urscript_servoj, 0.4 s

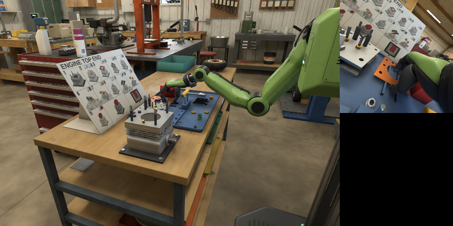R joints 25 -1 94 -62 -1, 667 -147 849, 34 0 -94, 94 2 34, 39, tips 15 18 124, 24 72 125, 6 72 125, -10 40 66. Torso joints 638. Base. Camera 246 783 1240, 37 -83 -42, -92 -40 -1
servoj([0.4385, -0.0156, 1.6341, -1.0819, -0.0207])
rq_move(152)
set_thumb([0.015, 0.018, 0.124])
set_index([0.024, 0.072, 0.125])
set_middle([0.006, 0.072, 0.125])
set_ring([-0.010, 0.040, 0.066])
set_torso([0.638])
set_base([0.000, 0.000, 0.0000])

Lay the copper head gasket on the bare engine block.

servoj([0.4533, -0.0158, 1.6445, -1.1031, -0.0202])
rq_move(192)
set_thumb([0.016, 0.029, 0.123])
set_base([0.000, 0.000, -0.0005])
